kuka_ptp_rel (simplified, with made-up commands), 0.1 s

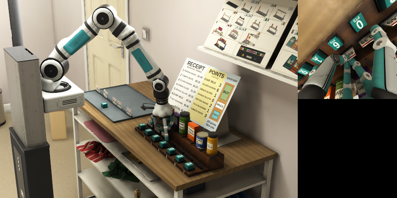R joints 35 39 107 11 30 -38, 508 -288 72, 12 3 -99, 99 -12 11, 1, tips 0 -7 146, 89 -29 145, 6 6 149, -6 7 147, -89 -29 145. Torso joints 779. Base. Camera -550 -1974 1003, 46 81 -36, 87 -50 0

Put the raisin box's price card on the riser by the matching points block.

PTP_REL {A1 0.03, A2 0.34, A3 0.07, A4 0.26, A5 -0.57, A6 -0.56}
GRIP(0.0)
